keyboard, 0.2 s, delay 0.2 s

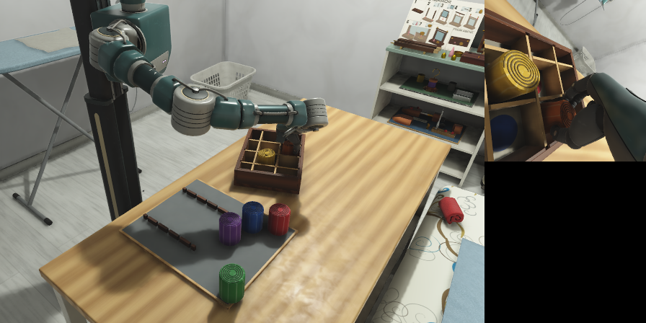R 174 620 1008, 23 94 26, -58 -9 81, 34, tips 17 22 125, 21 71 125, 4 71 126, -10 40 66, -21 39 59. Base. Camera 689, 2 56 83, 100 -4 0

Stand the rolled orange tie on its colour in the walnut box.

> s1 x2
